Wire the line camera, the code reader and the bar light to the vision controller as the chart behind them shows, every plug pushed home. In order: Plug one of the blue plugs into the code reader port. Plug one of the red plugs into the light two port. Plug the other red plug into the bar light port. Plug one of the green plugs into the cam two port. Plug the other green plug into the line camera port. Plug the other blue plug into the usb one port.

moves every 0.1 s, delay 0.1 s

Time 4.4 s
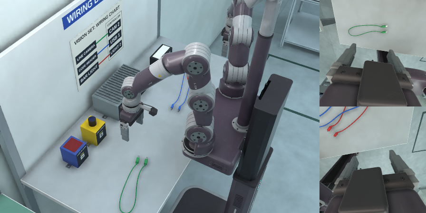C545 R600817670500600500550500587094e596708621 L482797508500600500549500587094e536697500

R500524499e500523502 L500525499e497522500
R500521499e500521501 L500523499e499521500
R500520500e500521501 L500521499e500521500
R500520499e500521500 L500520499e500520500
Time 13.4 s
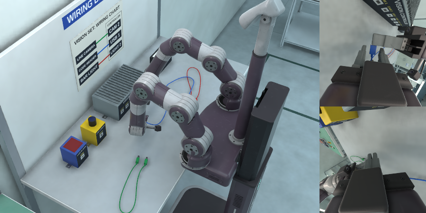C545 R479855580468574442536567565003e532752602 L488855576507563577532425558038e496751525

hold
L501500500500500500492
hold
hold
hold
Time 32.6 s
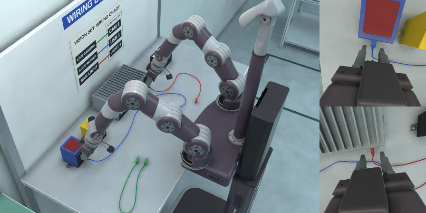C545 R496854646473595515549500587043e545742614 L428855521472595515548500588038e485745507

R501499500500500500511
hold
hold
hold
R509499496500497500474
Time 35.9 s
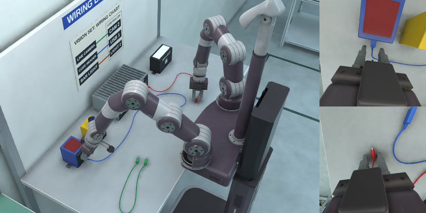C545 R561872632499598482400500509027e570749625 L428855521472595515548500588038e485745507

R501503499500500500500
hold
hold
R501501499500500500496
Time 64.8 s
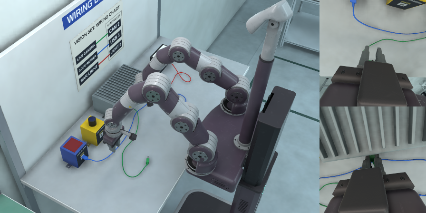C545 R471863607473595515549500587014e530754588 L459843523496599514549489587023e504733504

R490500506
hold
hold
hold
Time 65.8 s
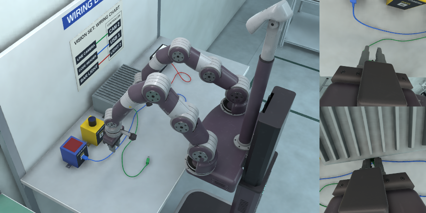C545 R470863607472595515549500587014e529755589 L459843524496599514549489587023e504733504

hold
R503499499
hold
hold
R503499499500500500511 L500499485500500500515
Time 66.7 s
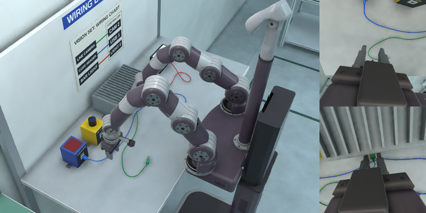C545 R472861606473595516551500586024e531752587 L458843513496599515549489587038e504732498

R521490452496525494500 L498500470
R522499445495529494500 L499500484
R522501443493530494500 L500499495
R522502442492531495500
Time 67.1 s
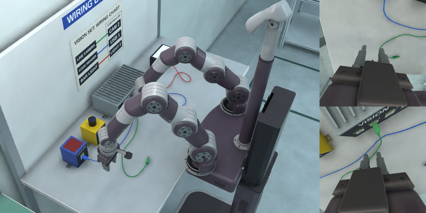C545 R480855587484597518575501566024e534746575 L456843500496599515549489586038e503733491

R522501441492531496500 L502499501
R522501441491530496500
R520503441491529497500
R519509442492526498500
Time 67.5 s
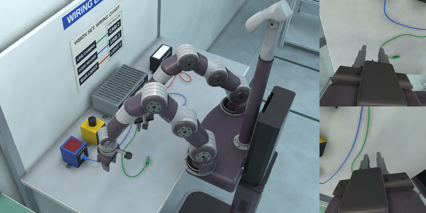C545 R488856561497599510597501525024e536746563 L456843500496599515549489587038e503733491

R519515446493522499500
R514517460495515500500
R509516474496508500500
R505509486
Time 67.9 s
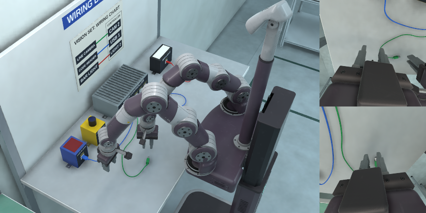C545 R495861539500600502600500493024e536749552 L456843499496599515549489587038e503733491

R503503495
hold
hold
hold
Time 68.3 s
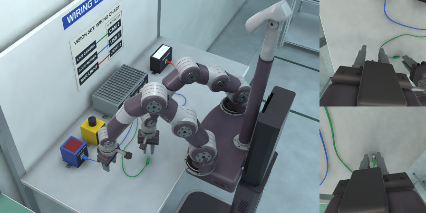C545 R496864536500600500600500491024e535751550 L456843500496599514549489587038e503733492

R502506499500503500500
R502513498500505500500
R502515498500504501500
R501513498500503501500
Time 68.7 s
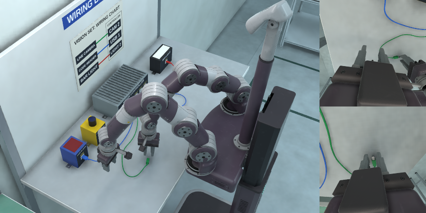C545 R496868535500600500599500486024e534753550 L456843499496599515549489587038e503733491

R501509499
R501506500
R501503501
hold
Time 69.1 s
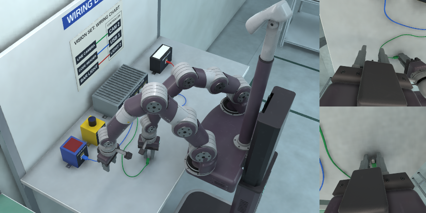C545 R496872534500600500599500484024e532756548 L456843500496599515549489587038e503733491

hold
R502499500500500500495
hold
hold
hold
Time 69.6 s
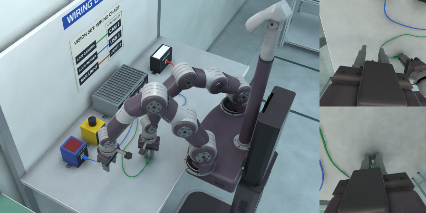C545 R496872535500600500599500484019e532756548 L456843500496599515549489587038e503733492

R501499501500500500481
hold
hold
R501499500
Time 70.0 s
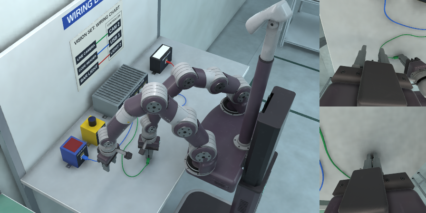C545 R496872535500600500599500484007e532756548 L456843500496599515549489587038e503733492

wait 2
R500480503500499501500
R498462507500497502500 L503499504501500500497
R493457517500490506500 L511499519507499499500
R488462527500482511500 L520499536514499497500
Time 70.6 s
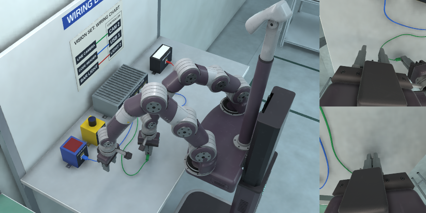C545 R496864536498600500599502486007e536750550 L456843500496599515549489587038e503733492

R485477531499475515500 L526499549519499496500
R484492529498471516500 L528498554521499495500
R488499522497476514500 L523498544518499496500
R492500515497483511500 L516498532514499497500
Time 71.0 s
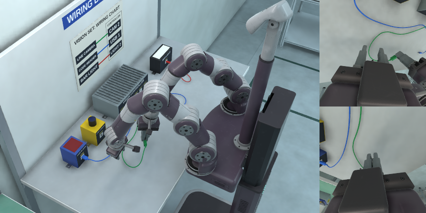C545 R489854548479598494595522521007e541741561 L466844519502592538546465582035e504732495

R494500513498486508500 L514498526511498497500
R494499513498486508500 L515498526511499498500
R493499515495483509500 L517498531513499497500
R492500518492478511500 L522497540516498496500
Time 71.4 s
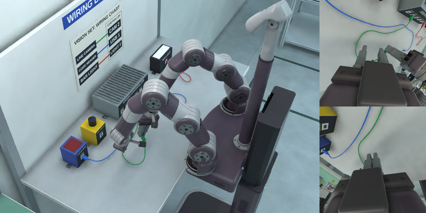C545 R486854554468593485584536541007e542742568 L472843532504584554542450576035e503734497

R490500522490475512500 L524499547518497495500
R489499525488472513500 L523504552517497495500
R489499527487471512500 L520510551514497496500
R490499526490478509500 L513513539509498498500
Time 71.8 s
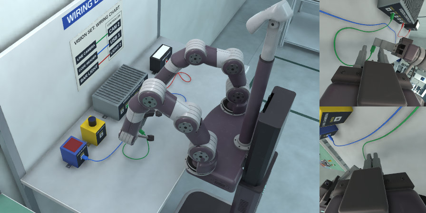C545 R481854564463583459557555561007e545752582 L482844551508569572535431563035e500739504

R493499522493487505500 L506513524
R498499511497494502500 L503507511
R500499503
hold
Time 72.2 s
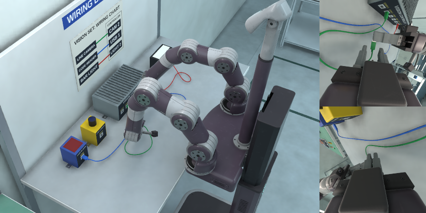C545 R477854573467574442536567565007e541759592 L485850563508564577533426558035e497746512

R501499500500500500500 L501500500
hold
hold
L503503505
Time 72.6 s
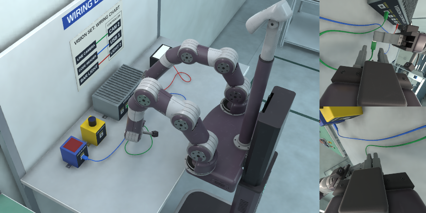C545 R477854573467574442536567565007e541759593 L485850563507563577533426558035e497746512

L505507510
L504509512501501500500
L503508511
L502506509
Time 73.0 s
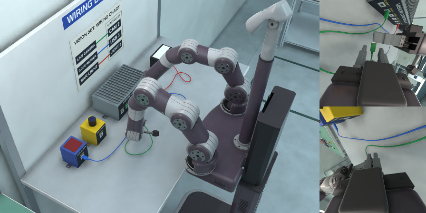C545 R477854573467574442536567565007e540759592 L486853567508563577533425558035e496749516

L502504506
L502502503
hold
hold
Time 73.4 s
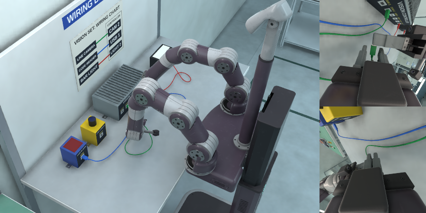C545 R477854573467574442536567565007e540759592 L487855570508563577533425557035e496751518

L501499499500500501493
hold
hold
hold
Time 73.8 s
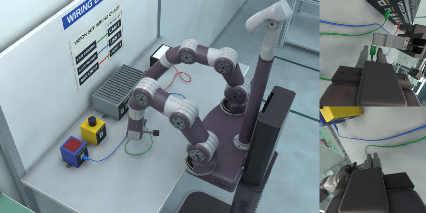C545 R477854573467574442536567565007e540759592 L487855570508563577534425557028e496751518

L501499500500500500472
hold
hold
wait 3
R501499499500500500516
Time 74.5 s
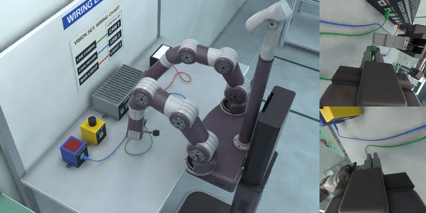C545 R477854573467574442536567565007e540759592 L487855570508563577534425557014e496751518

hold
hold
hold
R504493505
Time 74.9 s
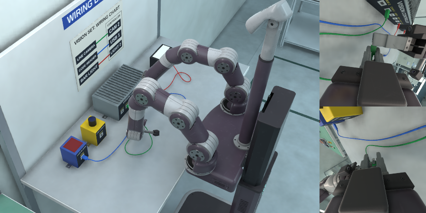C545 R477854573467574442536567565023e540759592 L487855570508563577534425557014e496751518

R509482514
R510480516
R506489508 L501499500
hold
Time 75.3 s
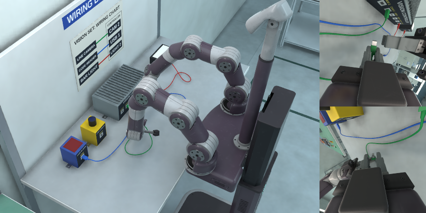C545 R480848578467574442536567565023e544755594 L487855570508563577534425557014e496751518

R500499500
hold
hold
hold
hold
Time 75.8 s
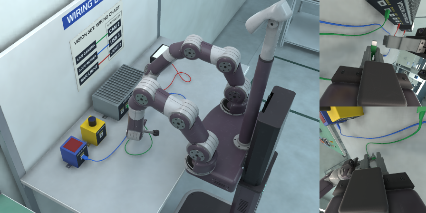C545 R480848578467574442536567565023e544755594 L487855570508563577534425557014e496751518

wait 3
Le518504492
R507495509502500499500 L496496499496500502500
R519487527506501498500 L486491500488500506500
R529486540510501497500 L479493500479499511500
R533493546513501495500 L475500499472499515500
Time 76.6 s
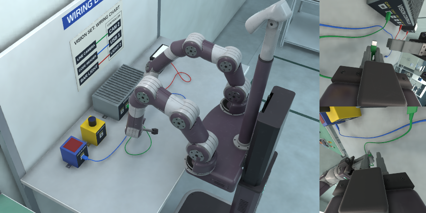C545 R483845584468577445538564567023e547752596 L484854570506569572537431563014e499747519

R530498542513501494500 L474504499473499516500
R523499532511500495500 L478504499478498513500
R518499525509500496500 L482503498482498510500
R517499522508501497500 L484503497484499509500e505501516
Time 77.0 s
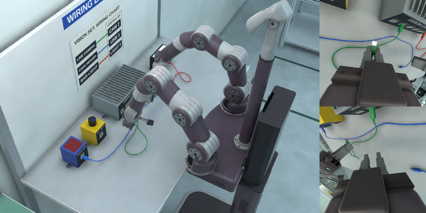C545 R496843601472587460542549576023e555745599 L473855569489590542546467582014e506742525

R519499524509501497500 L485504498485499509500e503505515
R522499528510500496500 L485506499487499508500
R524499532511500495500 L483510500488500508500
R526500536512501495500 L481510501490499508500
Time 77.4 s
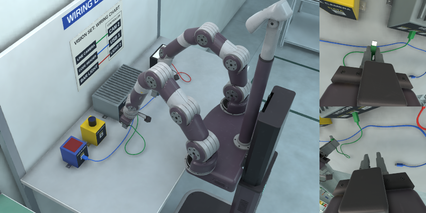C545 R504843612476593471545537581023e559742600 L468856569480595524548488587014e507742531

R530498542514501495500 L485506501493499506500
R530497541514500495500 L493501500
R526497534512500495500 L498499499
R517498522508500496500 L498499500
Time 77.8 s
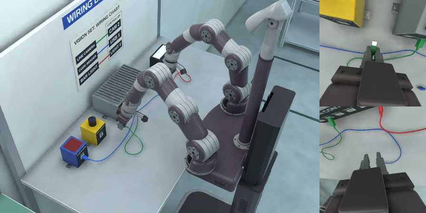C545 R516843629482598489548518586023e565739602 L462860570473595515548500588014e506746535

R507499509504500498500
hold
L500500499
hold
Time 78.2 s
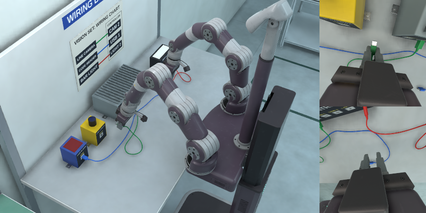C545 R520842635486599496548511587023e566738602 L462860570473595515548500588014e505747535

hold
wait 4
L500499498
hold
R500499498
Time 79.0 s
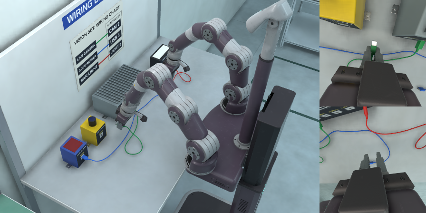C545 R520842635486599496548511587023e566738602 L461860570473595515548500588014e505747535

hold
R501499499
hold
hold
L495500491
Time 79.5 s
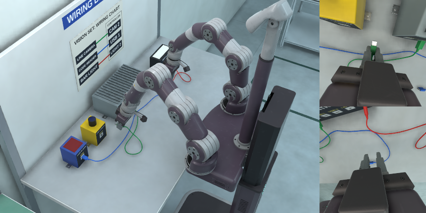C545 R520842635486599496548511587023e566738602 L461860570473595515548500588014e505747535

L489501482
L485502476
L482503473500500501500
L482503473
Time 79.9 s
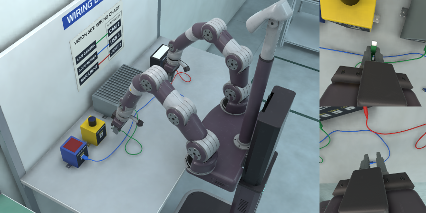C545 R520842635486599496548511587023e566738602 L456861562473595515548500588014e502747531

L483503476
L484504484
L487506491
L491504496
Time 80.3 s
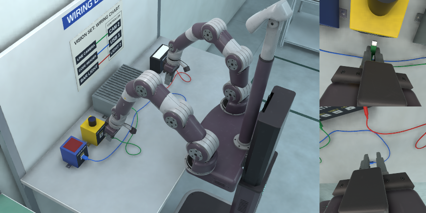C545 R520842635486599496548511587023e566738602 L449863554472595515548500588014e496749526

L495501500
L498499501
L500499500
hold
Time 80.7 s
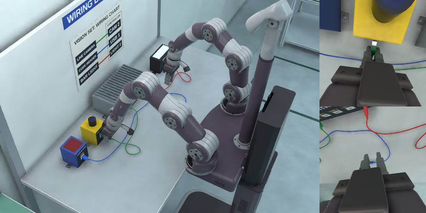C545 R520842635486599496548511587023e566738602 L447864554472595515548500588014e495750526

hold
L499499500
L497500501
L496500501
L495499502
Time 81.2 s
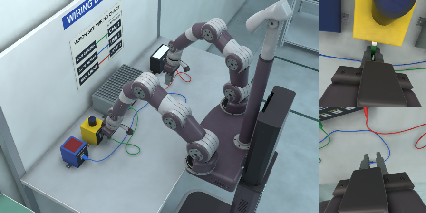C545 R520842635486599496548511587023e566738602 L446864554472595515548500588014e494751526

L495498502
L495499502
hold
L497499500
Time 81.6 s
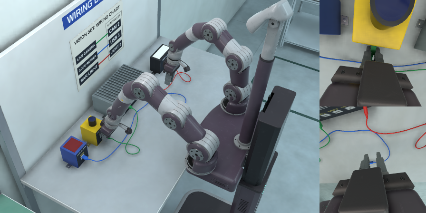C545 R520842635486599496548511587023e566738602 L444864555473595515548500588014e494752526

hold
hold
L495499501
L492499503
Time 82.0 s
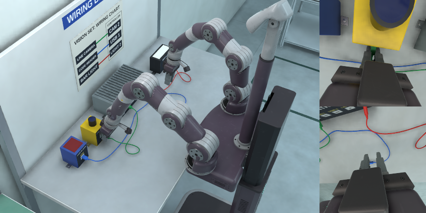C545 R520842635486599496548511587023e566738602 L444864555473595515548500588014e494752526

L490499504501499501500
L489499504
L491499503
hold
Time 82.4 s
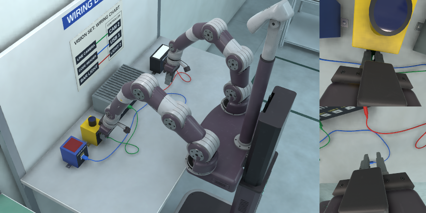C545 R520842635486599496548511587023e566738602 L443864556474595514548500588014e493753527

hold
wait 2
L496499501
L498499499
L500499498
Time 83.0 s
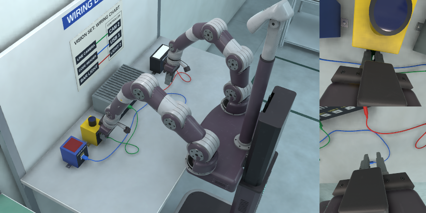C545 R520842635486599496548511587023e566738602 L443864556473595515548500588014e493753527

L501499498
L502499498
hold
hold
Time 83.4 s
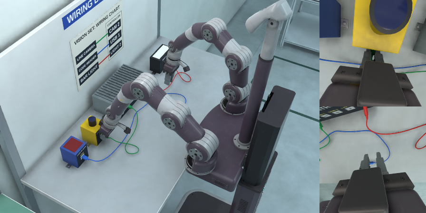C545 R520843635486599496548511587023e566738602 L443864556472595515548500588014e493752526

R516499511500500500515 L502499498500500500511
R531499524 L503496497500500500510
R542499533 L510482498500499500500
R547499537 L519470501499497500500
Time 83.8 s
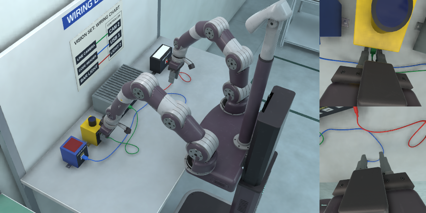C545 R529842642486599496548511587038e569738604 L444863555472595515548500588025e494752526

R549499539 L532474512498491499500
R548500539 L544485523498484497500
R540500533 L550494529497476495500
R531500525 L552500531496470494500
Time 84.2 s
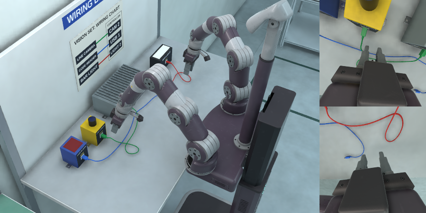C545 R549842659485599495548511587038e578739613 L459854562473596508531501595024e505743529

R518499513 L553502531497468494500
R506498504 L555503530498467493500
R501498499 L555503530499466492500
L555503531500466491500
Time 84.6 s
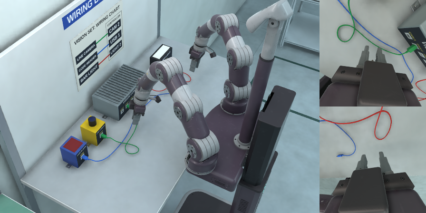C545 R556842664486599496548511587038e581740616 L482855575481598491483505598024e516744541

L556502533501466491500
L556502534501466491500
L556503534502466492500
L555504533504467492500
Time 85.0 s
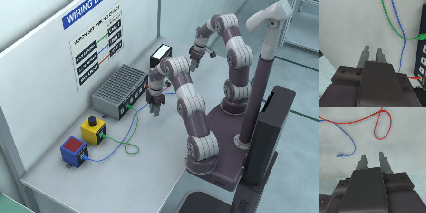C545 R556842664486599496548510587038e581740616 L505856590499599486437510577024e525750551

L554509533504472493500
L551515532503478495500
L540517525503486496500
L527514517503492497500
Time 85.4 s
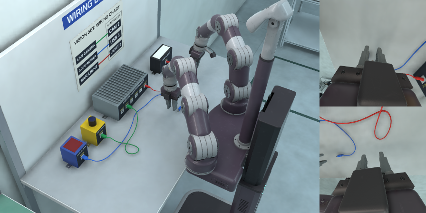C545 R556842664486599496548510587038e581740616 L527861604510599491414513549024e533756558

L515508508
L507502502
L502500500
L501499500500499500500
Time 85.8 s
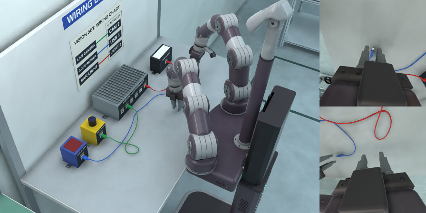C545 R556842664486599496548510587038e581740616 L533864608512599494412514545024e536760561

L500499499
hold
hold
hold
L500506498500501500500
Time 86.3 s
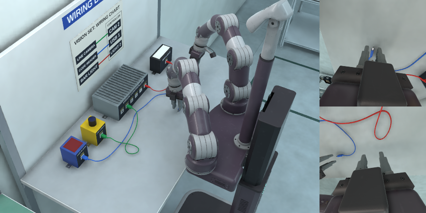C545 R556842664486599496548510587038e581740616 L533864608512599494411514544024e536760561

L499513497
L499515497501501500500
L500513497
L501509498
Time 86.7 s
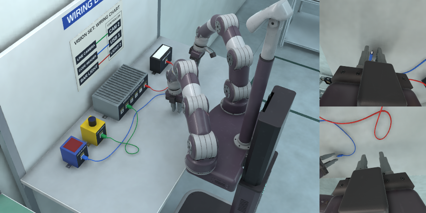C545 R556843664486599496548510587038e581740616 L532870607512599494412514545024e536763562

L501505499
L501502499
hold
hold
